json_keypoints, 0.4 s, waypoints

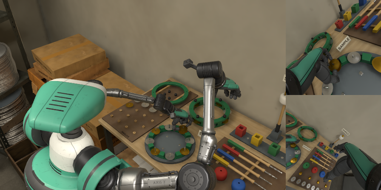R 536 -307 417, 0 0 -100, 100 0 0, 96, tips 15 -12 123, 21 106 124, 4 106 125, -13 107 122, -28 104 102. L 637 -49 40, -2 -11 -99, -94 35 -2, 23, tips 17 -21 106, 16 -73 108, 6 -44 68, -10 -41 61, -22 -40 55. Base. Camera -223 -769 1107, 52 61 -60, 73 -68 -6
{"right": {"points": [535.4, -307.2, 537.2, 477.6, -307.0, 417.1, 593.6, -306.9, 417.3], "thumb": [15.0, -12.0, 123.1], "index": [21.1, 105.6, 124.2], "middle": [4.0, 106.3, 125.3], "ring": [-12.5, 106.7, 121.6], "little": [-28.1, 104.4, 102.2]}, "left": {"points": [639.7, -35.9, 159.5, 617.4, -41.6, 39.8, 657.1, -56.6, 40.6], "thumb": [16.7, -20.8, 106.4], "index": [16.4, -73.0, 108.0], "middle": [6.4, -43.5, 68.5], "ring": [-10.3, -40.8, 60.6], "little": [-21.5, -40.4, 55.1]}, "base": [0.0, 0.0, 0.000]}

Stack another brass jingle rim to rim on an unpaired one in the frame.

{"right": {"points": [535.2, -306.7, 537.4, 477.4, -306.6, 417.3, 593.4, -306.5, 417.5]}, "left": {"points": [640.1, -35.4, 143.1, 619.3, -41.6, 23.5, 656.0, -55.5, 24.2], "thumb": [16.8, -23.1, 105.7], "index": [16.5, -70.2, 107.2], "middle": [6.4, -43.5, 69.1], "ring": [-10.5, -41.1, 60.6], "little": [-21.1, -40.4, 55.1]}}
